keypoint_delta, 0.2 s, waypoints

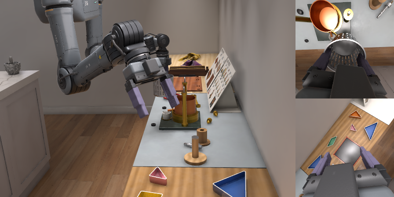R 13 282 807, 34 84 -42, -77 0 -63, 94. L 60 465 1803, -1 100 -1, -34 -1 -94, 84. Base. Camera 758, -2 30 95, 100 5 0

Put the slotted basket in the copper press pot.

R500500500 L541487535498500496503500503 B500500500
